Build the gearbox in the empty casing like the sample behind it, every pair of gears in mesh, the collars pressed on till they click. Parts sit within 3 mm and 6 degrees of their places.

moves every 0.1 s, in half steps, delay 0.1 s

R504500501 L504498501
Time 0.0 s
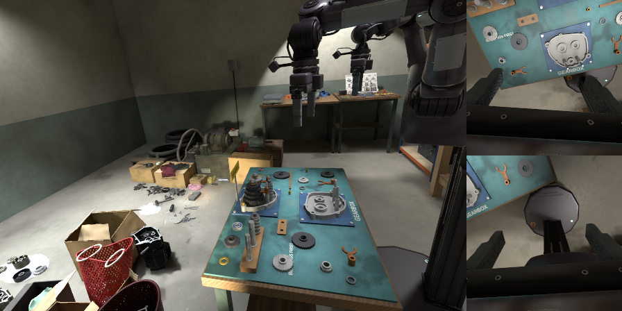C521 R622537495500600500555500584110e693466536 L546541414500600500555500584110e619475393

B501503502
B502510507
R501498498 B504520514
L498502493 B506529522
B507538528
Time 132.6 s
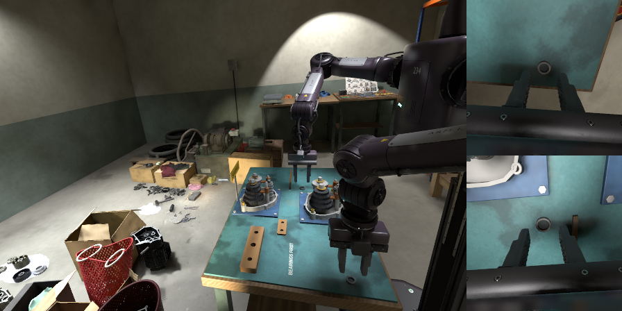C521 R559619468500600500403500524039e595508519 L557619354500600500597500475035e588519294

hold
hold
hold
L501498503
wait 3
R504514501499500502497
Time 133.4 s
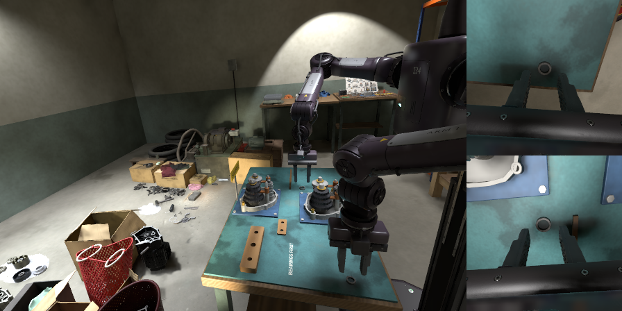C521 R559619468500600500403500524039e595508519 L557619354500600500597500475035e588519294

R504530499
R504532501
R502526501e493528496
R504518501e499530502
R503512503e501526503
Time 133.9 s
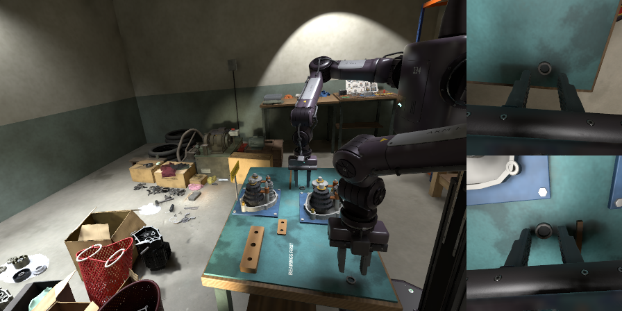C521 R560626468500600500403500524036e594514519 L557619354500600500597500475035e588518294

R502506501500500500500
hold
hold
hold
hold
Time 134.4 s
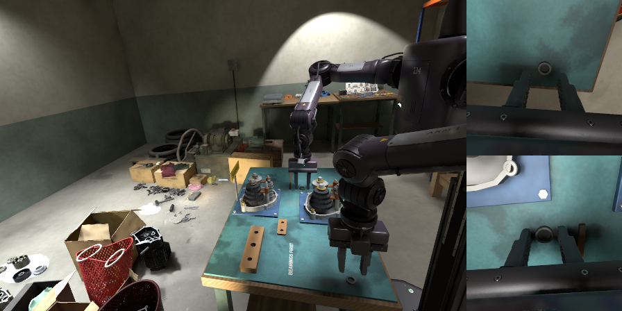C521 R560627468500600500403500524036e594516519 L557619354500600500597500475035e588519294

hold
R503498503
hold
hold
R501500503
hold
hold
R504498501500500500479
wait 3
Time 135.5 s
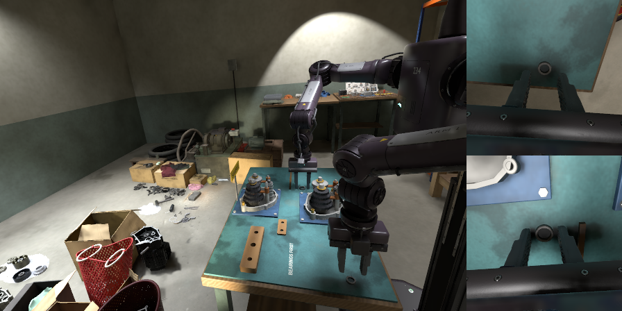C521 R560627468500600500403500524033e595516519 L557619354500600500597500475035e588519294

hold
hold
R502492501
R503480499
R502464494
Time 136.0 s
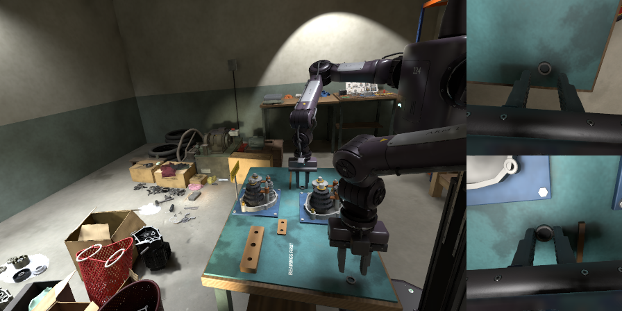C521 R560625468500600500403500524024e595515519 L557619354500600500597500475035e588519294

R502448488
R506434475
R508424456e491460482
R509424440
R508430429
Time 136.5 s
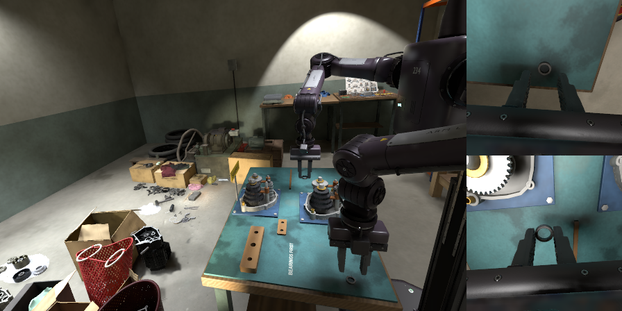C521 R561607459500600500403500524024e594505516 L557619354500600500597500475035e588519294

R510440423
R510448417e468472441
R510460411e467460426
R511472407e468468418
R510492417e470492429
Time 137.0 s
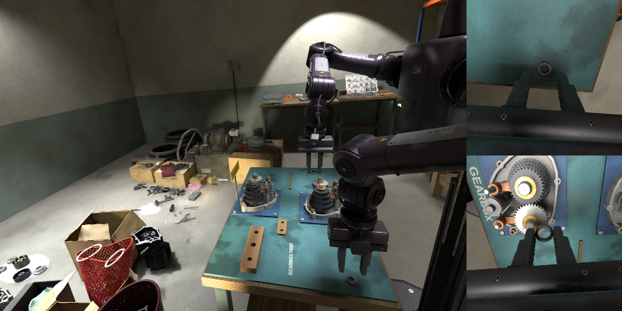C521 R563594435500600500403500524024e586497499 L557619354500600500597500475035e588518294

R510514438
R506518462
R504510487
hold
hold
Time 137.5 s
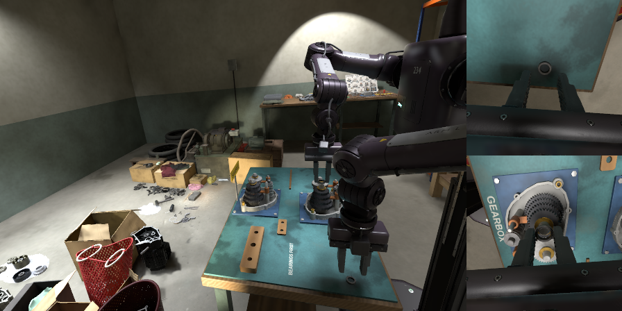C521 R564597425500600500403500524024e582499491 L557619354500600500597500475035e588518294

R502498501 L504498501
R502502501
R502506501
R501510503
R503514503
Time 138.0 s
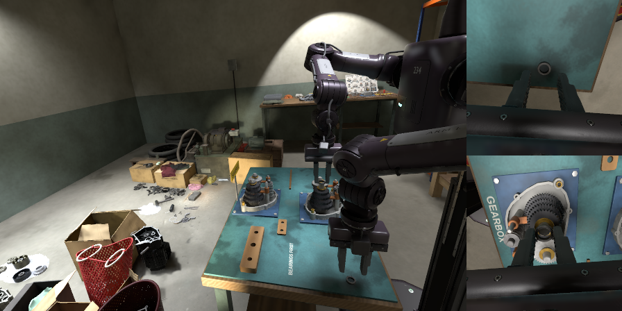C521 R564599425500600500403500524024e582500491 L557619354500600500597500475035e588518294

R503514503
R502514501
R502510501
hold
hold
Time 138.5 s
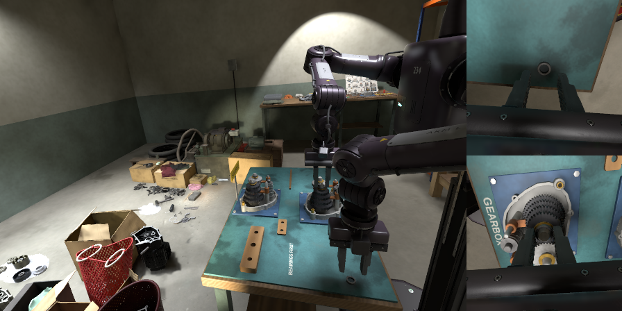C521 R564602425500600500403500524024e581502490 L557619354500600500597500475035e588518294

R503500503500500500510
R504500501500500500507
hold
R502500501
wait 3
R504492501
R502486501
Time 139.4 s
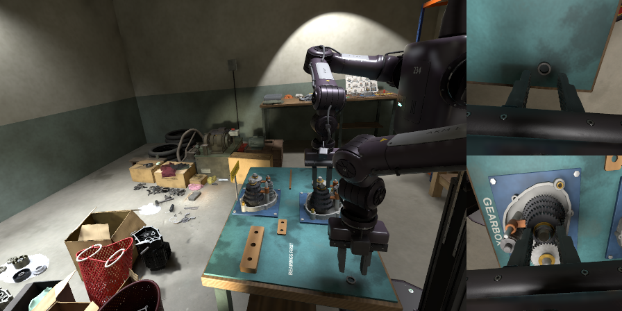C521 R564602425500600500403500524031e581502490 L557619354500600500597500475035e588518294

hold
hold
hold
R504498501500500500488
hold
hold
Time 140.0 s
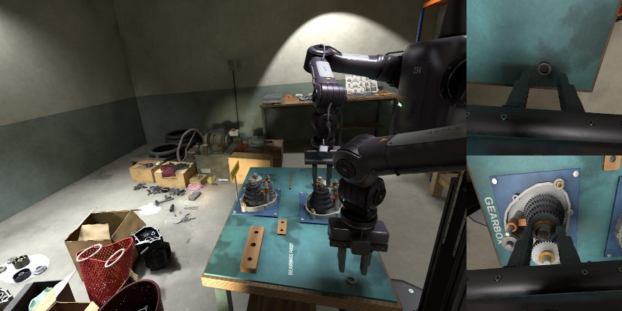C521 R564600425500600500403500524031e581501490 L557619354500600500597500475035e588518294

hold
hold
hold
R501502503
R501508503
R504514501
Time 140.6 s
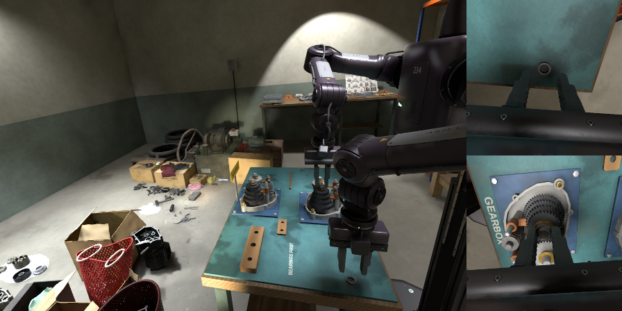C521 R564601425500600500403500524019e581501490 L557619354500600500597500475035e588518294

R504520501
R504528501
R504532501500500500500
R504524501
R504504501
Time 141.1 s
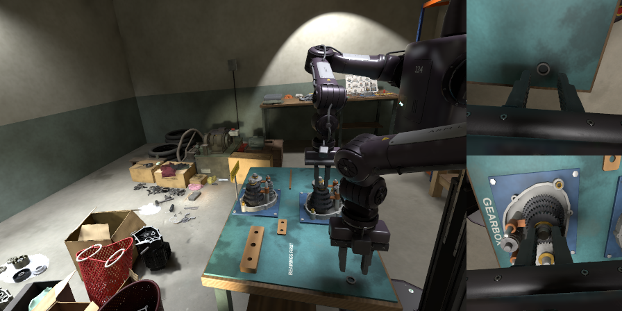C521 R564601425499600500403499524019e581502490 L558619354500600500597500475035e587518294

R504496501
R504494501e502492501
Re502490501
hold
hold
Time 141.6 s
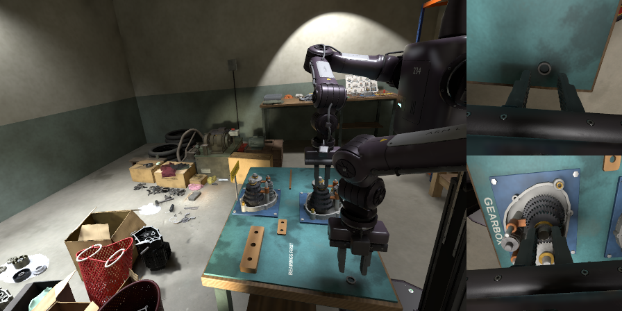C521 R564601425500600500403500524019e581501490 L557619354500600500597500475035e588519294

R501498503500500500514
hold
hold
hold
hold
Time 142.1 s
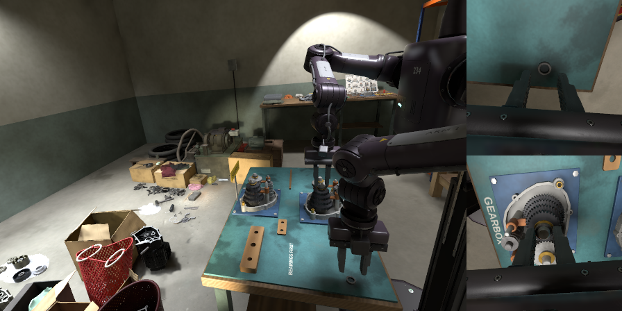C521 R564601425500600500403500524033e581500490 L557619354500600500597500475035e588518294

hold
R502502501
R502508501
R502510501
hold
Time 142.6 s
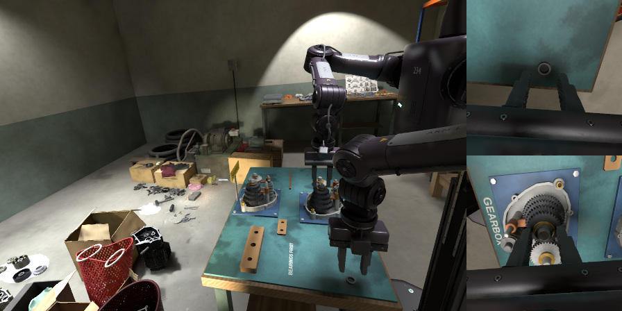C521 R564602425500600500403500524033e581501490 L557619354500600500597500475035e588518294

hold
R504498501
hold
R502498501500500500482 L502498501500500500497
hold
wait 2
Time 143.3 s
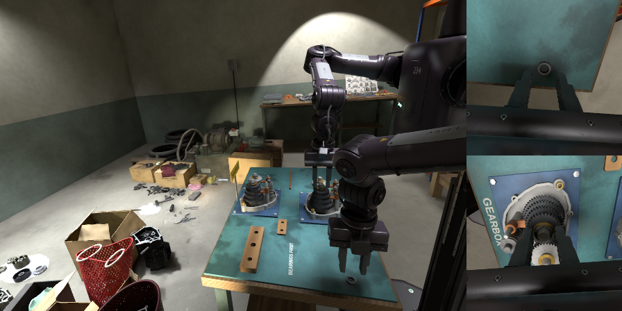C521 R564602425500600500403500524024e581501490 L557619354500600500597500475032e588518294

hold
hold
L501508503
R501496503 L503522503
R501494503 L503528503e490512505
L503526503
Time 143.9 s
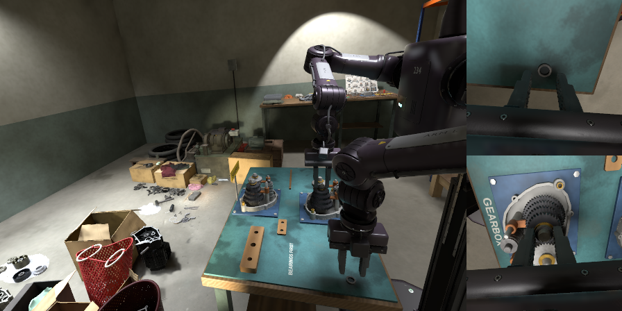C521 R564602425500600500403500524024e581502490 L557622354500600500597500475032e586520295

L504522501
L502514501
L504508501
L504502501
hold
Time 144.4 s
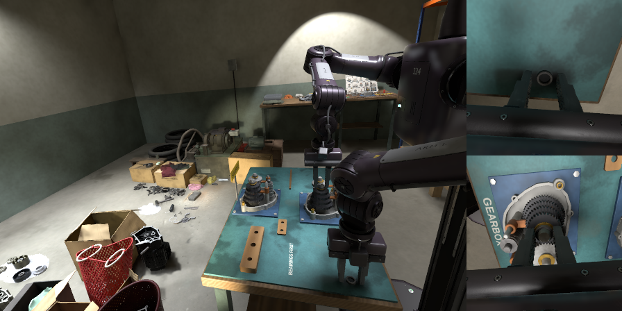C521 R564602425500600500403500524024e581502490 L558627354500600500597500475032e585521296

hold
R504494501499500502536 L502498501500500500480
hold
hold
hold
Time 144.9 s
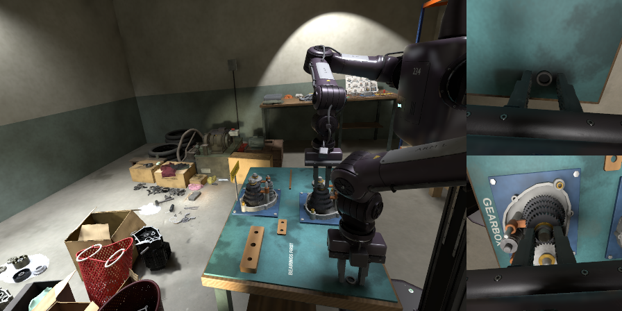C521 R564602425499600500403500524031e581501490 L557627354500600500597500475032e585521296

hold
hold
hold
hold
R504494508 L503492505
R506484521 L503480511
